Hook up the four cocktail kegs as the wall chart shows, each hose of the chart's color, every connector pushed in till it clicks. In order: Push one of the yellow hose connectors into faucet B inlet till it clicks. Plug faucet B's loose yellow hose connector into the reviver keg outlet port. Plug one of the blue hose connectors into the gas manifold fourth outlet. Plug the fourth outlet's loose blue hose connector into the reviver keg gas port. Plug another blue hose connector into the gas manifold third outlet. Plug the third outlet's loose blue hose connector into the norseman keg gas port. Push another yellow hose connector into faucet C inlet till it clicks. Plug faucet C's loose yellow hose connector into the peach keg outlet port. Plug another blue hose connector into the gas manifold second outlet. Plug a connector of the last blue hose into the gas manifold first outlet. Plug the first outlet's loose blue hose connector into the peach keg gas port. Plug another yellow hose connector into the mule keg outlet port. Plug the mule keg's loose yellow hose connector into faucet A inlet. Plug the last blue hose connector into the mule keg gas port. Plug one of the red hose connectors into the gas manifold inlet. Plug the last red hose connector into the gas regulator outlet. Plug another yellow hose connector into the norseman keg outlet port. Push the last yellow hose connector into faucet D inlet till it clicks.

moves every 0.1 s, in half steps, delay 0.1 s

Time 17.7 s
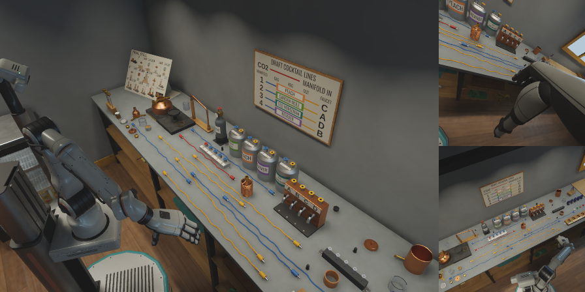C538 R439753424499600500598501522136t521485675i530648677m506649678r482650673l460647646e329648464

hold
Ri499500500m500498500
Ri497500500m500473498r500485502l500497502
Ri494500500m501437479r501441491l502469509
Ri493500499m502425446r502417458l509424494
Rm503449440r503434425l510416453
Rm502480460r501474440l505452435
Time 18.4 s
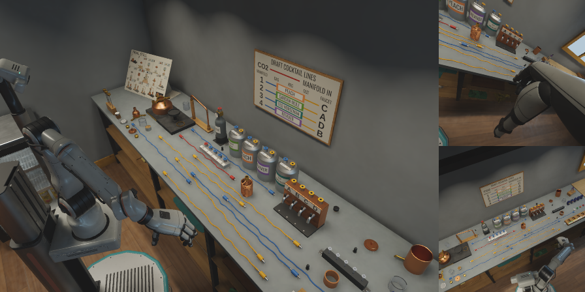C538 R439753424499600500598501522103t521484675i523645677m507571637r484570643l467583648e329648464

Rm501496486r501495474l502489452
Rm500499491r501500497l500500484
Ri500501500r501500494l501501494
R512500497500498498500t500506501i500496500
R533504492498496496500t500511501i500490500
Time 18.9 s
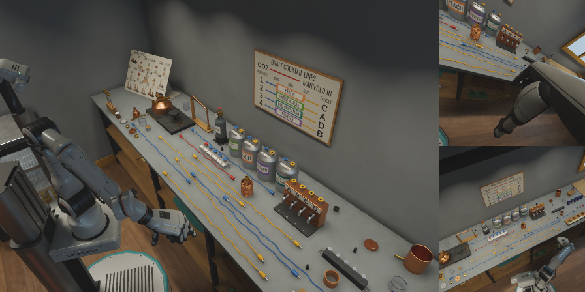C538 R439753424500600500598500522097t521485675i522643678m509562606r486557596l470555586e330648464

R557508488495496494500t500514501i500488500l500500499
R571510484495494492500t500513500i500489500
R582510481493490489500t500512500i500488500
R594510475490490485500t500512500i500489500
R596512475490490485500t500512500i500489500
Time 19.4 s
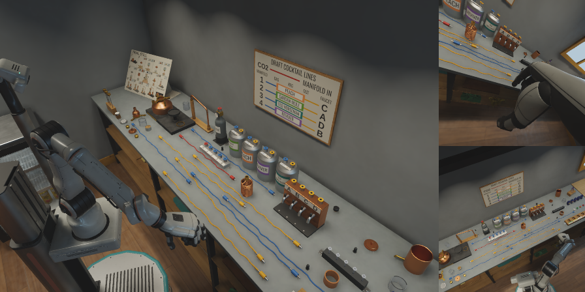C538 R458756419506600495596496529065t522506677i522623678m509562606r486557594l469556585e345649455

R596512477490488483500t500511500i500488494
R596510477490488483500t500509498i500488488
R596510475490490483500t500509492i501489480
R596512477490490483500t501510484i502490485
R596512477490488483500t500506488i502491492
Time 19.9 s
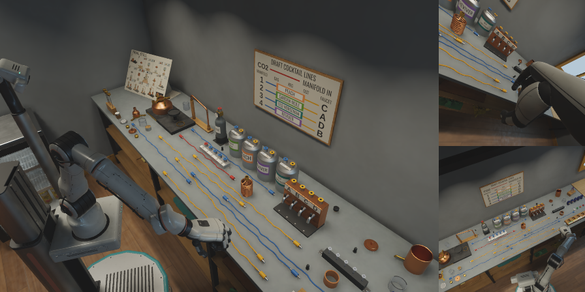C538 R485759413519598488591487540037t522524671i523602660m509562606r486557594l469556585e364657445

R596510477490488483500t500504491i501497499
R598510475490490483500t501507492i500497500
R596510475490490483500t501506497i500499500
R596510477490488481500t500508499i501490496m500500498r500500498l501500498
R596510477490488481500t500499498i500499500m500501500r500499500l501500500
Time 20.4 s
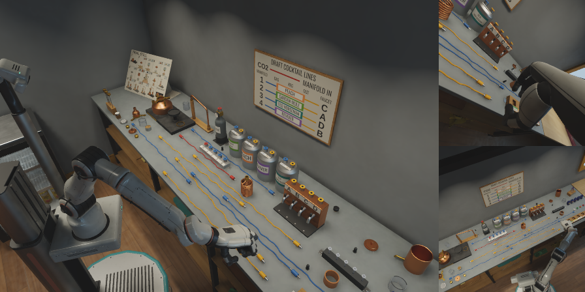C538 R512763406532593483584481551023t523534657i524595656m509562605r486557594l470556585e382670437

R592510478490490483500t501500497m500500501r500500501
R582508479492490485500l500500501
R570506482492492487500t501505499i501497499
R557504484495494489500t500503500i500500499
R545502489495496491500i500501500
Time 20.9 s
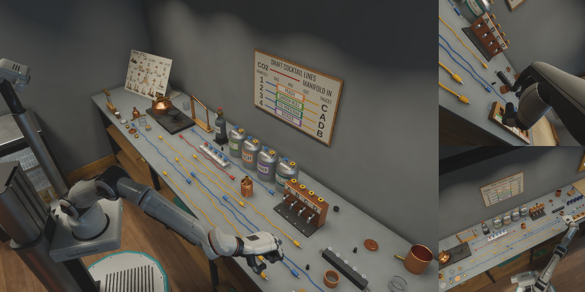C538 R536766400543588480577476560018t524538654i525593656m509561606r486557594l470556585e396687432

R529500493
hold
R500494500500500496500
hold
hold
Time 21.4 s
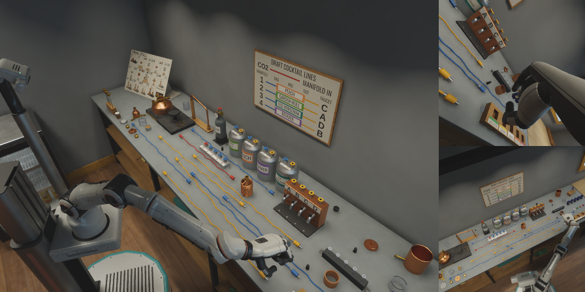C538 R541767399546586479575474561018t524539654i525595656m509561606r486557594l470556585e399691431

B503503500
B510512500
B519523500
B528533500
B534541500
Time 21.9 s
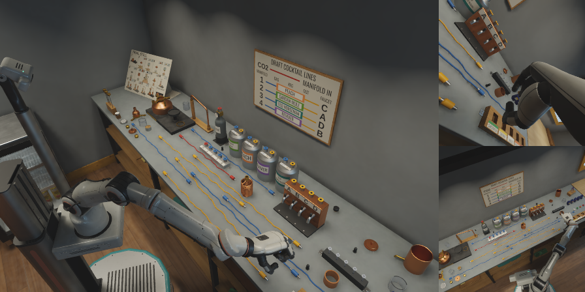C538 R545767406547586480575474561018t524538654i525595656m509561606r486557594l470556585e404691441

B538545499
B538545499
B535542500
B531537500
B523528500
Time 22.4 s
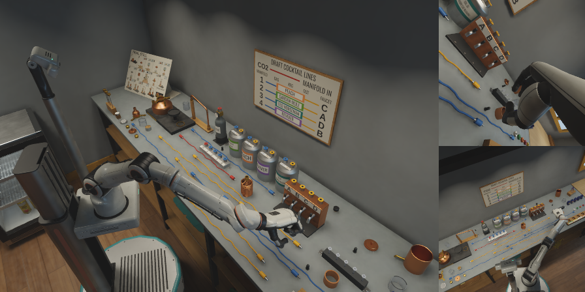C538 R559767434546586479575474561018t524539654i525595656m509561606r486557594l470556585e417691467

B515518500
hold
hold
hold
hold
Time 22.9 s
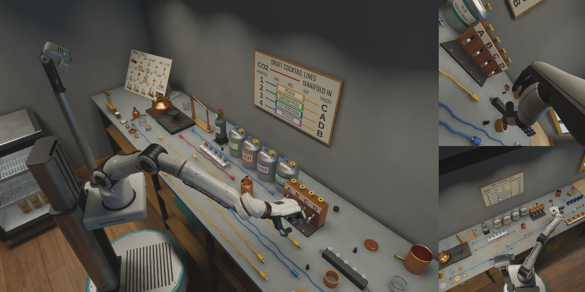C538 R562766440546586479575474561018t524539654i525595656m509561606r486557594l470556585e420690472

hold
hold
hold
hold
R498502502
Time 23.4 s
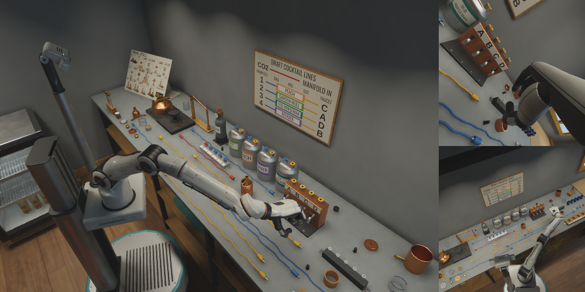C538 R563767440546586479575474561018t524539654i525595656m509561606r486557594l470556585e420691473

R498512502e500516500
R498528502e500532500
R496540500e500542500
R498548500e502546500
R498544500e502544500
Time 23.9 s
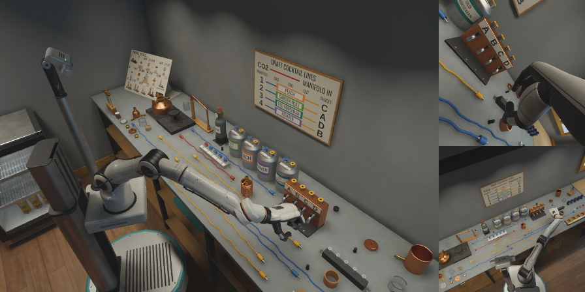C538 R563776440546586479575474561018t524539654i525595656m509561606r486557594l470556585e420699472

R498540502e502542500
R496538502e500540500
R496536502e500540500
R498538500e500542500
R498538500e502542500
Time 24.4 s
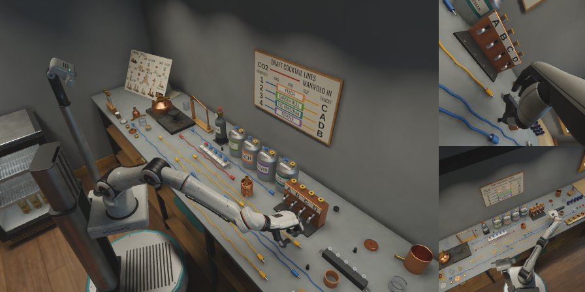C538 R563787440547586479575474561018t524539654i525595656m509561606r486557594l470556585e420710472

R498536500e500540500
R498532502e500538500
R496530502e500538500
R496522502e498534502
hold
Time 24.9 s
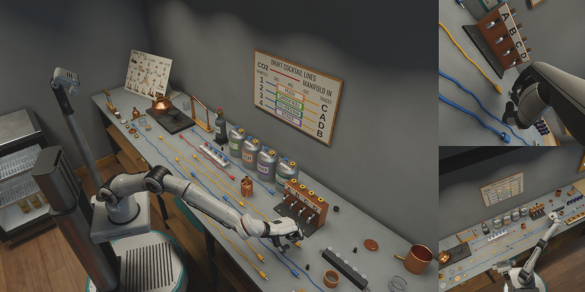C538 R563797440546586479575474561018t524539654i525595656m509561606r486557594l470556585e420720473

hold
hold
hold
hold
R511486511
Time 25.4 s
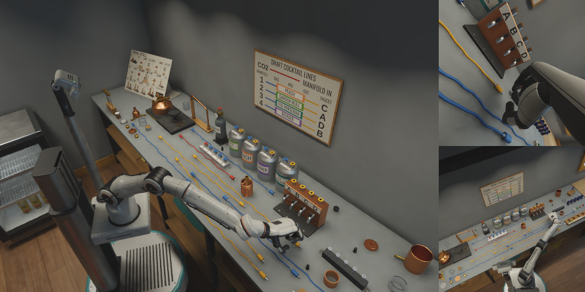C538 R563797440546586479575474561018t524539654i525595656m509561606r486557594l470556585e420720473

R527476521
R533476528
R533486526
R524506517
R509524507
